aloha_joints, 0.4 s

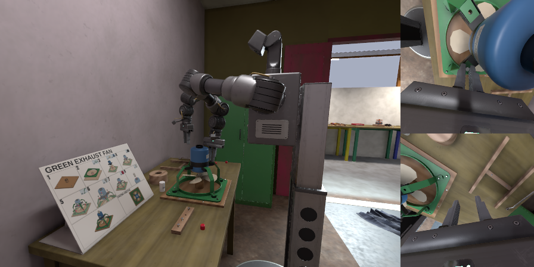R joints 106 22 -118 91 -68 15 -72, 568 -203 221, 0 0 -100, 76 -64 0, 36. L joints 104 -22 -115 107 -67 4 122, 351 -55 162, 10 12 -99, 99 -9 9, 9. Torso joints 788. Base. Camera 51 950 459, 34 -93 -14, -94 -34 0
[1.821, -0.376, -1.999, 1.874, -1.163, 0.064, 2.121, 0.08, 1.857, 0.380, -2.063, 1.586, -1.185, 0.259, -1.251, 0.33, 0.788, 0.000, 0.000, 0.000]

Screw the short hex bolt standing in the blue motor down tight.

[1.842, -0.390, -2.018, 1.872, -1.136, 0.079, 1.174, 0.08, 1.859, 0.382, -2.063, 1.589, -1.185, 0.258, -1.250, 0.33, 0.788, 0.000, 0.000, 0.000]
